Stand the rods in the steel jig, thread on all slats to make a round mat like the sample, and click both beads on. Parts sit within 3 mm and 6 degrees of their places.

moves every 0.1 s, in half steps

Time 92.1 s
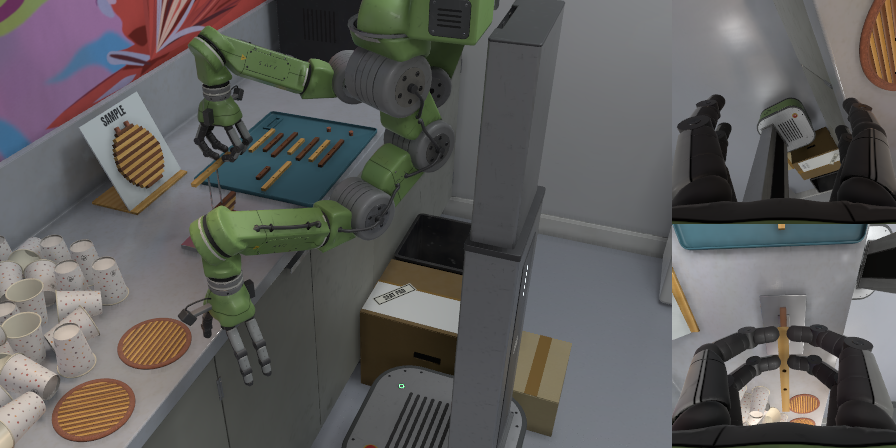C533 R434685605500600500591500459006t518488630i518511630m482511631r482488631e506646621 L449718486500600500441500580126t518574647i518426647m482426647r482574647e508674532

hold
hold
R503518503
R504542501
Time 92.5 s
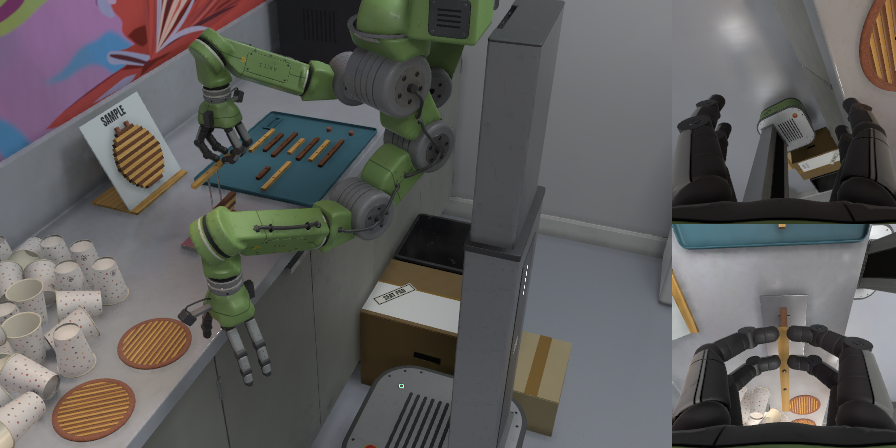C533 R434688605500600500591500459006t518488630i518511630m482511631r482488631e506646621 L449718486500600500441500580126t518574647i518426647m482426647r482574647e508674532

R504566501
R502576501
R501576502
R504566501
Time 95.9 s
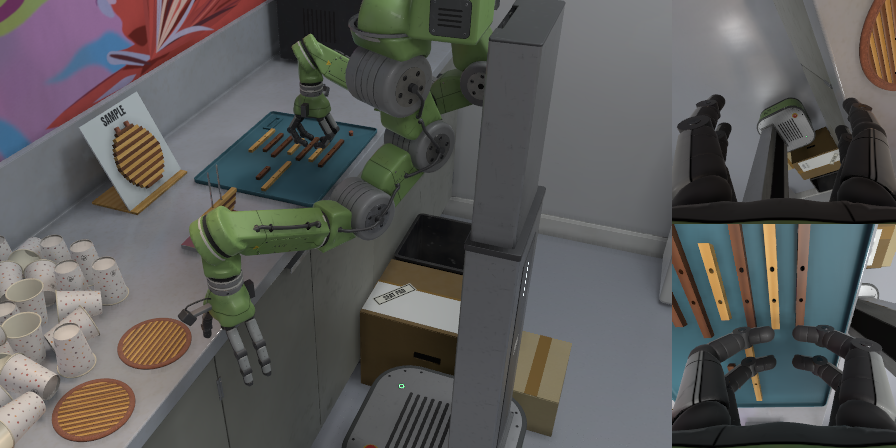C533 R482715676500600499592500460017t518484630i518516630m482517631r482483631e547669639 L449718486500600500441500580126t518574647i518426647m482426647r482574647e508674532

R567514592
R566520588
R561526582
R547532564
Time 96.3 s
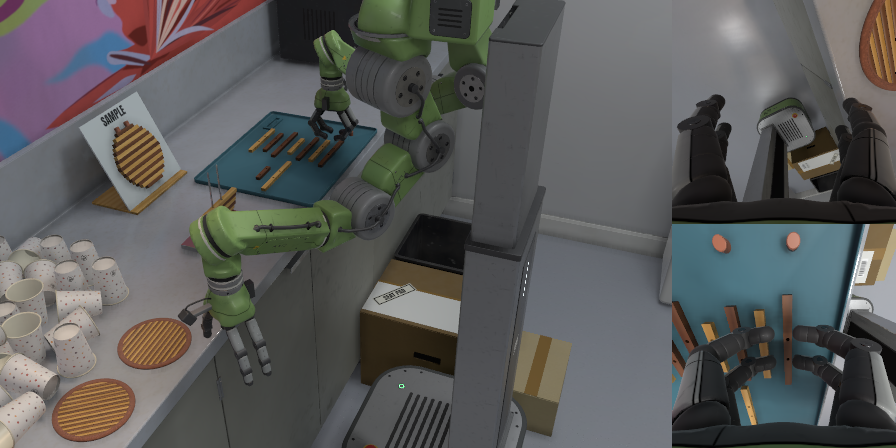C533 R495719693500600500592500460017t518484630i518516630m482517631r482483631e550670641 L449718486500600500441500580126t518574647i518426647m482426647r482574647e508674532

R534532544
R517522521
R506508508
hold
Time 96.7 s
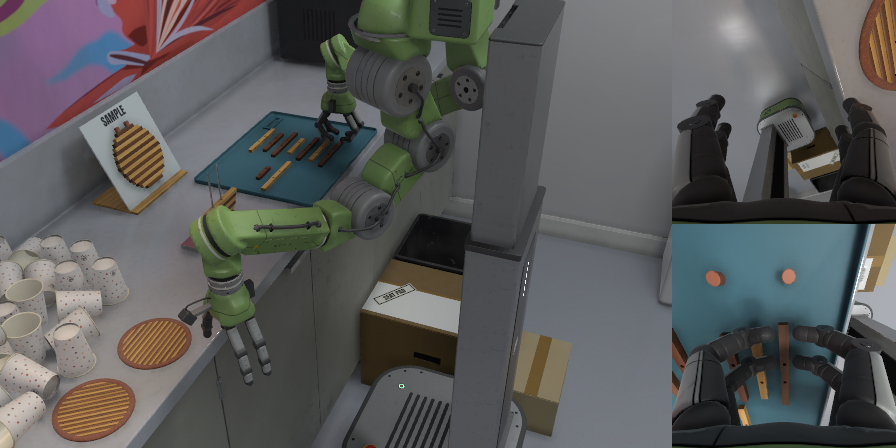C533 R498723698500600500592500460017t518484630i518516630m482517631r482483631e550671643 L449718486500600500441500580126t518574647i518426647m482426647r482574647e508674532

hold
hold
hold
R502506501
R502514501
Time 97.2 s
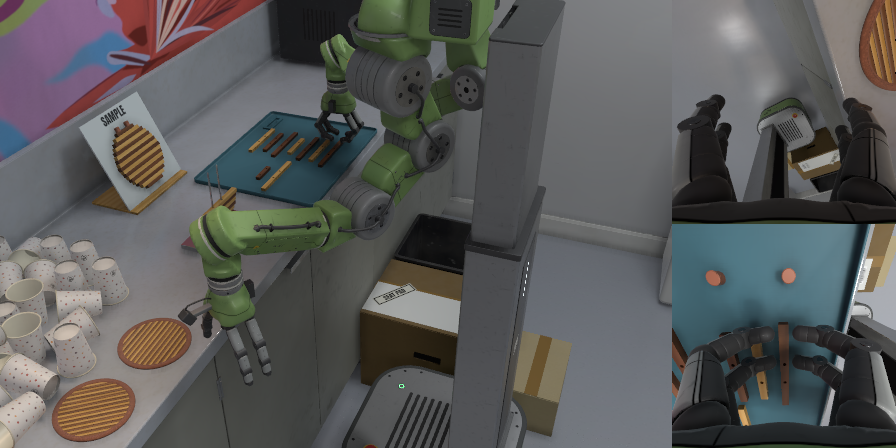C533 R498724698500600500592500460017t518484630i518516630m482517631r482483631e551672643 L449718486500600500441500580126t518574647i518426647m482426647r482574647e508674532

R502518499
R502516499
hold
R502504501
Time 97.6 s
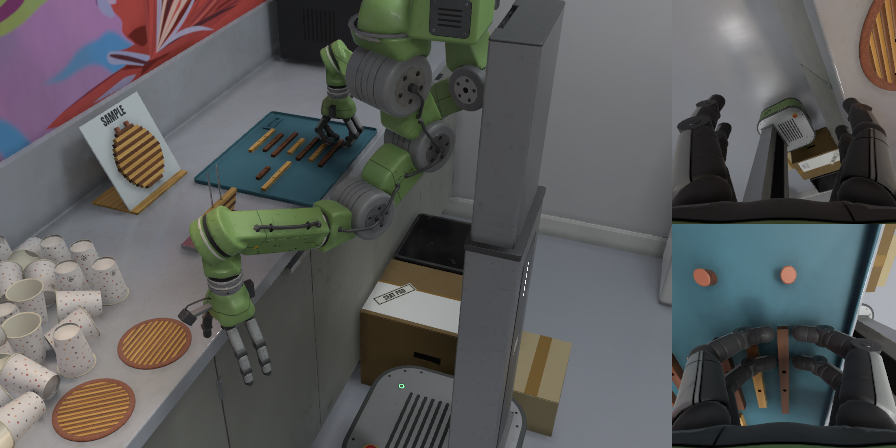C533 R498727697500600500592500460017t518484630i518516630m482517631r482483631e551673642 L449718486500600500441500580126t518574647i518426647m482426647r482574647e508674532

hold
Rt500506500i500495500m500495499r500506499
Rm500495500r500505500
Rm500495500r500505500
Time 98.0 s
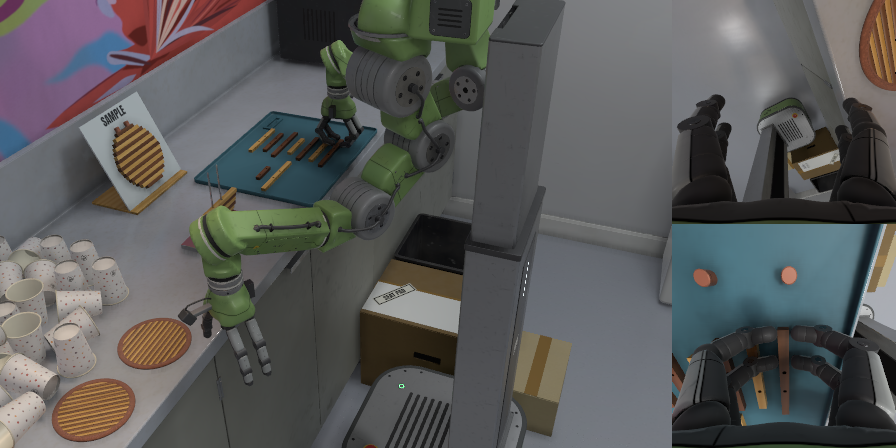C533 R498727697500600500592500460010t518488630i518514631m482514630r482487631e551673642 L449718486500600500441500580126t518574647i518426647m482426647r482574647e508674532

Rt500503500i500495500m500495500r500505500
Rt500498500i500499500m500495500r500505500
Rt500500499i500497498m500497498r500503498
Rt500502498i500495497m500495497r500505497
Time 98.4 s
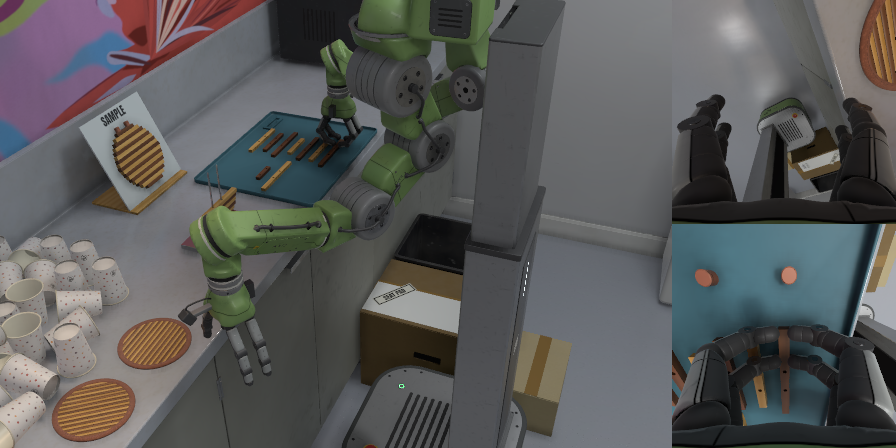C533 R498727697500600500592500460007t518488630i518512631m482511631r482489632e551673642 L449718486500600500441500580126t518574647i518426647m482426647r482574647e508674532

Rr500505496
Rm500494497r500506497
Ri500494497m500494496r500507496
Rt500503498m500493496r500508496
Rt500504498i500493496m500492495r500508495
Ri500492496m500491495r500509495
Rt500505497i500491495m500490494r500510494
R501486498t500506497i500490495r500511494
R497460495t500506496i500489494m500489493r500512493
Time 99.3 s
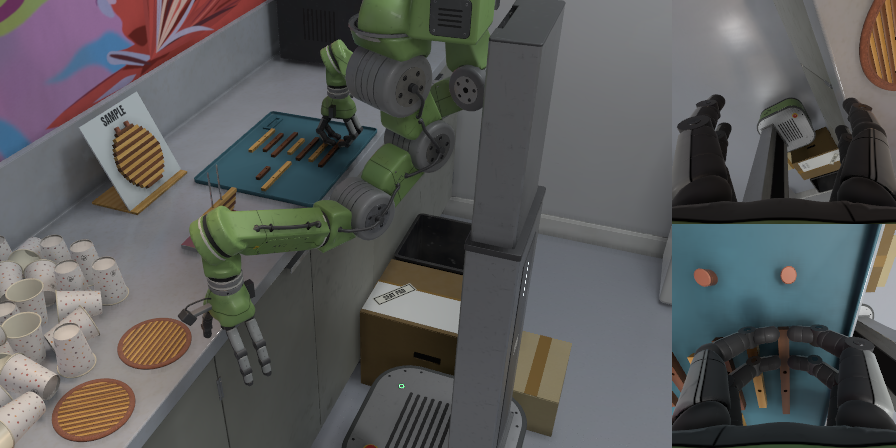C533 R498726697500600500592500460006t518489630i518511630m482511631r482489631e551673642 L449718486500600500441500580126t518574647i518426647m482426647r482574647e508674532

R480440480t500507496m500488493
R456440455i500488492m500487492r500513492
R436446436
R426450427t500508495i500486491m500486491r500515491
